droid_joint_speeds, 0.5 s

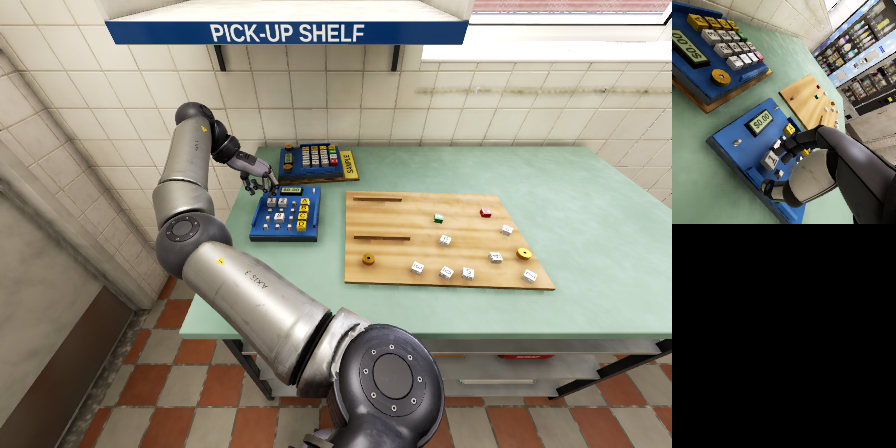R joints 97 5 -98 50 54 -105 94, 454 -480 67, 4 2 -100, -92 -38 -4, 31, tips 12 17 104, 20 61 106, 5 61 105, -8 34 55. Torso joints 589. Base. Head -67 45. Camera 83 -77 465, 28 -65 -70, -92 -39 0

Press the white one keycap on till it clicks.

[-0.06, -0.03, 0.05, 0.06, 0.02, 0.07, 0.02, 0.61, 0.000, 0.000, 0.000, 0.000, 0.000, 0.000, 0.000, 0.000, 0.000, 0.000, 0.000, 0.000, 0.000, 0.000, 0.000, 0.000, 0.00, 0.00]
